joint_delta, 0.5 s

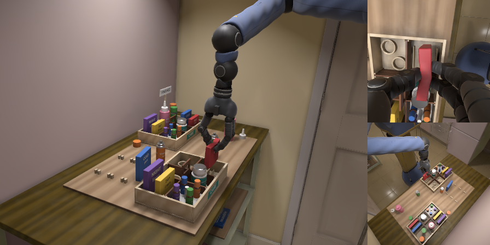R joints 101 43 -118 124 -69 -7 -12, 613 -216 159, 4 -1 -100, -100 -1 -4, 9, tips 0 -22 178, 15 10 179, -15 9 179. Torso joints 854. Base. Camera 330 689 568, 39 -86 -34, -90 -43 5

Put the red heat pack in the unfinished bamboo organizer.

R486498493503508482512491t500505499i500496498m500495498 T501 B500500500
